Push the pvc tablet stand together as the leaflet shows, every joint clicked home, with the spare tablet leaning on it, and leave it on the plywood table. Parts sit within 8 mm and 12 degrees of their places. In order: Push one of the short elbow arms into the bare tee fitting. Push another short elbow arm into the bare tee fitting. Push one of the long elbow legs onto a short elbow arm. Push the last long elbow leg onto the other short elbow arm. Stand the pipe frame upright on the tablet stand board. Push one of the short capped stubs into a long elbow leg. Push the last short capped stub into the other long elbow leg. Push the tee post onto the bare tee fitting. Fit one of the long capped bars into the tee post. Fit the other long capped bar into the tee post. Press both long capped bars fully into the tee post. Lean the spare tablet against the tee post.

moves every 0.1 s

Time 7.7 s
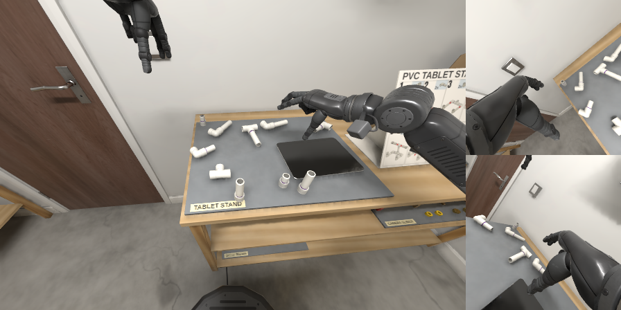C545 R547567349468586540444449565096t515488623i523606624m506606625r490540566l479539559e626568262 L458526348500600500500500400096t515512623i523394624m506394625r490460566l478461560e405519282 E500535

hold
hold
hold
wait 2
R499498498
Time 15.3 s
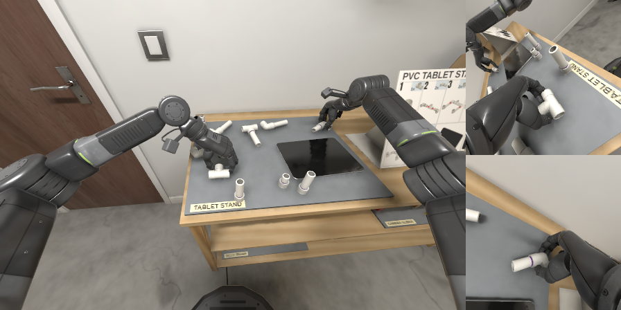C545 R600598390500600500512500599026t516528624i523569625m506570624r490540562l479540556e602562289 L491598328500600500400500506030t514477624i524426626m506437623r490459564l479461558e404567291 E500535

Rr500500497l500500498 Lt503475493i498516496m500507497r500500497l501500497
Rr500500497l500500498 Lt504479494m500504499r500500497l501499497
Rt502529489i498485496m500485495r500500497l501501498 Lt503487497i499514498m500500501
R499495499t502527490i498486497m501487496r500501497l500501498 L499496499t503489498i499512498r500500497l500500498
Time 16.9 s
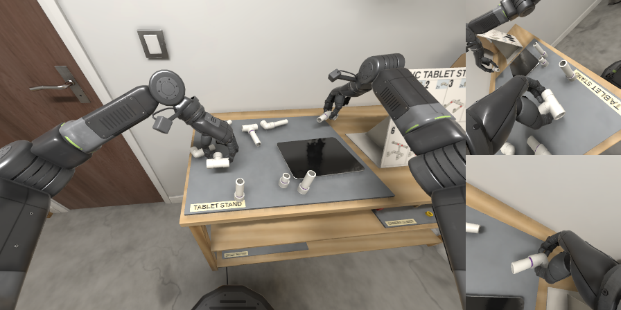C545 R600585390500600500512500599027t515526624i524568625m506568625r490543556l478542551e600555290 L492585328500600500400500506033t515479625i524428626m506435624r490458558l478459552e405559292 E500535

R496496497500499501500 L500497498501502499500m500499500
R491494494500497502500 L501493497502503498500t502494499
R482489490500493504500 L505486494504506496500t501494499r500500501l501501501
R471483485499489507500t502525492 L508478492506510494500
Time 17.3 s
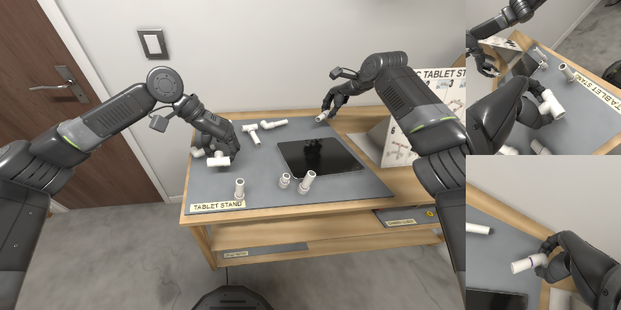C545 R595582388496600500506501600027t515526624i524568625m506568625r490543556l478542551e602556289 L493582327504600504401503512034t516480625i524428626m506434624r490458558l478459553e405559292 E500535

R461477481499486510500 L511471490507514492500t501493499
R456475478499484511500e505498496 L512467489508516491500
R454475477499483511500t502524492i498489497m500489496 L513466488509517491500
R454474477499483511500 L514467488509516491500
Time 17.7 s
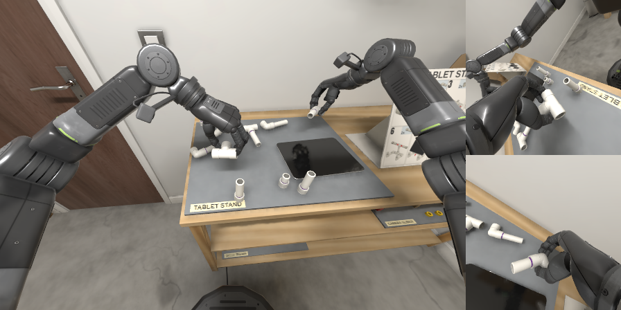C545 R578573380482598496484501599027t515526624i523568625m506568625r490543556l478542551e604556287 L499569323517598513407512534034t516480625i524428626m506434624r490458559l479460553e408558294 E500535

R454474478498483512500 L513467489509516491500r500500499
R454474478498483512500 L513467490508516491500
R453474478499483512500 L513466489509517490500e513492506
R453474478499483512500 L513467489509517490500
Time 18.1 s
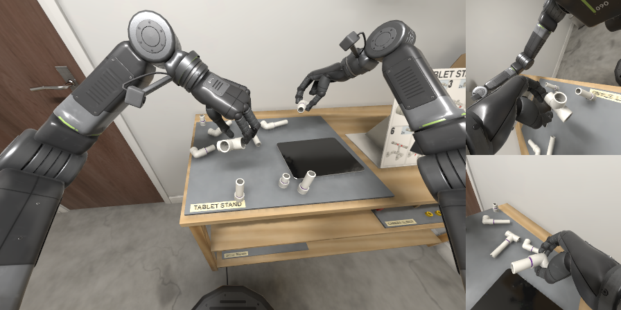C545 R560563371468594489462498592027t515526624i523568625m506568625r490543556l478542551e602556288 L505556320533592519419518556026t517474624i523433625m506434624r490458558l479460553e413555296 E500535

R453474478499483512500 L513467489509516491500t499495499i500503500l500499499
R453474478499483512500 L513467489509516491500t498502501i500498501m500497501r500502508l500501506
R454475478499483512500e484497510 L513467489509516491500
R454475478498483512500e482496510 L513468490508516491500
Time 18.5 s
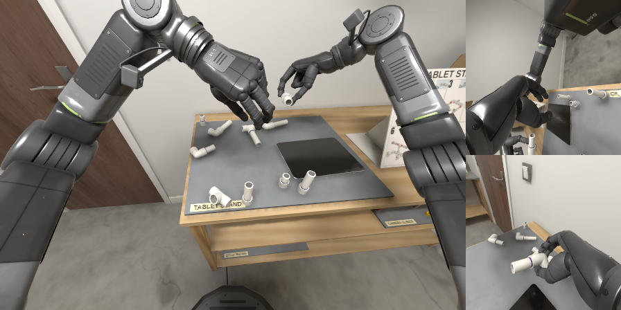C545 R541553363457588479442491581027t515526624i523568625m506568625r490543556l478542551e597556292 L511543316549585520436519575028t515475625i523432626m506431625r490460565l479461559e420552299 E500535

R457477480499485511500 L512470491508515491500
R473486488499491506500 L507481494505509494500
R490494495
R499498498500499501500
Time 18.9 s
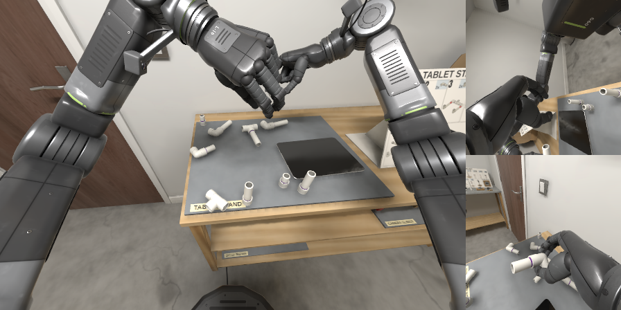C545 R532548358454584473434488574027t515526624i523568625m506568625r490543556l478542551e592555294 L514537314557580519446518582029t515476625i523432626m506431625r490460566l479461559e425550300 E500535

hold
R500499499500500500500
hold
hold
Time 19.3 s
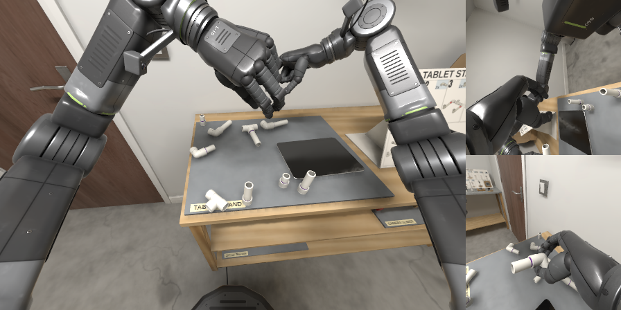C545 R532548358453584473434487574027t515526624i523568625m506568625r490543556l478542551e592555294 L514537314556580519446518582029t515476625i523432626m506431625r490460566l479461559e425550300 E500535

L499499498499499501500t500504500i500496500m500496500
L499499497498497503500t500509500i500490500m500490500
L498498496496493507500t500514500i500485500m500486500
L498498494494490510500t500515500i500485500m500485500
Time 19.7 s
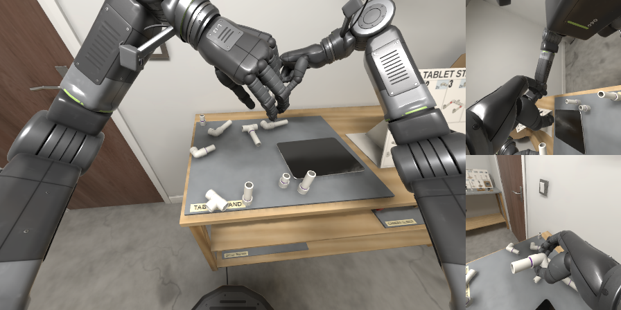C545 R532549358453584473434487574027t515526624i523568625m506568625r490543556l478542551e592555294 L514537313550584519440518578052t515487625i523419626m506419625r490460566l479461559e425548300 E500535

L497498493493488512500
L497499493492487512500
L497498493492487513500
L498499494492487513500
